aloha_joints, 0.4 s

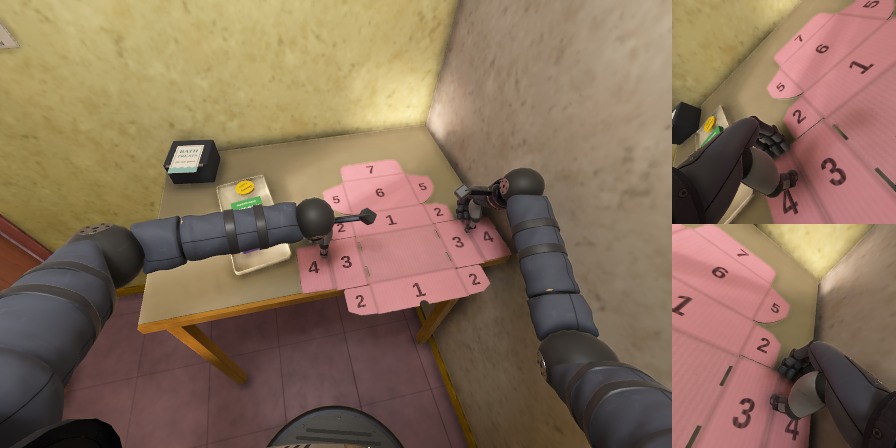R joints 31 19 -9 72 23 -72 -3, 633 -301 818, -13 -1 -99, 99 9 -13, 32, tips 15 23 125, 21 70 126, 4 70 125, -12 71 122, -28 73 109. L joints 57 24 -85 93 30 -79 85, 533 61 818, -13 -3 -99, -97 -18 13, 31, tips 15 -23 124, 21 -69 126, 4 -70 125, -12 -71 122, -28 -73 109. Torso joints 738. Base. Head 3 52. Camera 124 5 1442, 61 4 -79, 6 -100 0
[0.994, 0.427, -1.480, 1.627, 0.525, -1.372, 1.476, 0.33, 0.015, -0.023, 0.124, 0.021, -0.069, 0.126, 0.004, -0.070, 0.125, -0.012, -0.071, 0.122, -0.028, -0.073, 0.109, 0.542, 0.330, -0.151, 1.262, 0.399, -1.256, -0.054, 0.33, 0.015, 0.023, 0.125, 0.021, 0.070, 0.126, 0.004, 0.070, 0.125, -0.012, 0.071, 0.122, -0.028, 0.073, 0.109, 0.738, 0.000, 0.000, 0.000, 0.061, 0.916]

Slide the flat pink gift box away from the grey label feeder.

[0.993, 0.424, -1.481, 1.620, 0.535, -1.373, 1.469, 0.32, 0.015, -0.024, 0.124, 0.022, -0.068, 0.125, 0.004, -0.069, 0.125, -0.012, -0.070, 0.122, -0.027, -0.072, 0.109, 0.543, 0.330, -0.153, 1.254, 0.398, -1.261, -0.055, 0.32, 0.015, 0.024, 0.125, 0.021, 0.068, 0.125, 0.004, 0.069, 0.125, -0.012, 0.071, 0.122, -0.028, 0.072, 0.109, 0.738, 0.000, 0.000, 0.000, 0.061, 0.916]
